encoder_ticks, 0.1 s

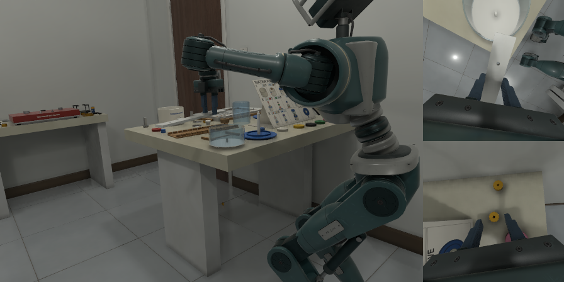R joints 66 87 -77 52 -108 68 -115, 303 -820 795, -3 -44 -90, -100 8 0, 48. L joints 106 33 -96 95 103 -92 151, 471 130 913, 0 0 -100, -100 0 0, 35. Torso joints 263. Base. Camera -212 1045 1055, 58 -78 -22, -81 -59 -6
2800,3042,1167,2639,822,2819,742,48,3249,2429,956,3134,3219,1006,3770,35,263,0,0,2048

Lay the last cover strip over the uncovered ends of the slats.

2797,3040,1165,2633,825,2814,740,48,3249,2428,956,3133,3219,1005,3771,25,263,0,0,2048
